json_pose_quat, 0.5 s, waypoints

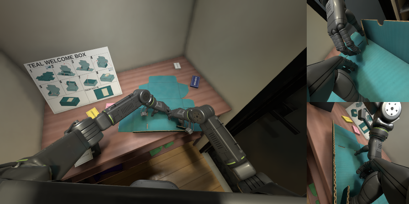R 450 -101 869, 0 0 -100, 60 80 0, 61, tips 12 2 104, 18 75 106, 3 76 105, -11 76 102, -24 78 91. L 508 -20 833, 1 -1 -100, -8 100 -2, 81, tips 13 10 103, 18 -89 104, 3 -90 105, -11 -90 102, -24 -88 86. Base. Head 3 54. Camera 123 2 1504, 58 3 -81, 5 -100 0
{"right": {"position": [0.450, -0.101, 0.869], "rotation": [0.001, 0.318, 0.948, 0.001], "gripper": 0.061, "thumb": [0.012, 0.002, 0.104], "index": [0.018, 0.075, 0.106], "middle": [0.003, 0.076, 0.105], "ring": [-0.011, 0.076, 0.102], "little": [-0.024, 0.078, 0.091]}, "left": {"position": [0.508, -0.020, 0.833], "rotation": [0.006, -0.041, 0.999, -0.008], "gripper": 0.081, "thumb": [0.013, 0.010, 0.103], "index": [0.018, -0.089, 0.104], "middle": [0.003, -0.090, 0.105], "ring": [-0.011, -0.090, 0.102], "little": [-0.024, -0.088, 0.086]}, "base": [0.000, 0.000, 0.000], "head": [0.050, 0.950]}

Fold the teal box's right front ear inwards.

{"right": {"position": [0.434, -0.096, 0.865], "rotation": [0.003, 0.320, 0.947, 0.008], "gripper": 0.059, "thumb": [0.014, 0.004, 0.104]}, "left": {"position": [0.508, -0.016, 0.825], "rotation": [0.001, -0.042, 0.999, 0.010], "gripper": 0.073, "middle": [0.004, -0.077, 0.108]}}
